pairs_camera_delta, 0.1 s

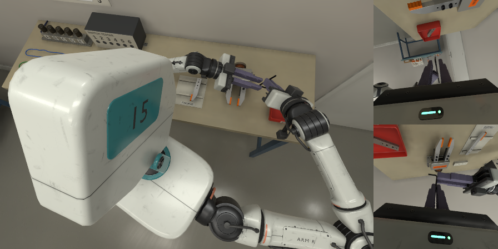R 294 -149 655, -3 -58 81, -95 -24 -20, 5. L 274 -157 701, 95 24 20, 20 -96 21, 20. Base. Camera 846, -7 -29 -95

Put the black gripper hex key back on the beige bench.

R: position x=+1 y=-1 z=+1 rotation rx=-0.1 ry=-0.2 rz=+0.9 grip=-4 | L: position x=-33 y=-10 z=-10 rotation rx=+0.0 ry=-0.8 rz=+0.2 | base forward=+0 left=+0 turn_left=+0.0
